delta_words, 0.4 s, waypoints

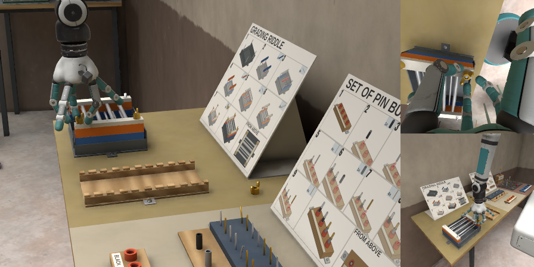R -292 482 1503, 0 100 0, -87 0 49, 36, tips 0 -26 147, 113 -37 129, 16 21 147, -16 21 146, -113 -36 129. Base. Camera 578, 0 33 94, 100 1 0

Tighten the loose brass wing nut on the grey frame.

R right 0 cw 1 close 12t500507500i499500501m496495500r503496500l500500500 B500501500
